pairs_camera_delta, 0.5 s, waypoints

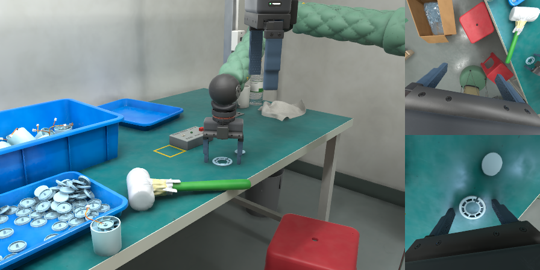R 59 70 1109, -1 94 34, 99 5 -11, 85. L 95 -98 600, 0 94 34, -6 -34 94, 110. Camera 1206, 1 -94 -34

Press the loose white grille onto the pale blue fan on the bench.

R: position x=+0 y=+0 z=+0 rotation rx=+0.0 ry=+0.3 rz=+0.0 grip=-33 | L: position x=+0 y=+0 z=+0 rotation rx=+0.0 ry=+0.0 rz=+0.0
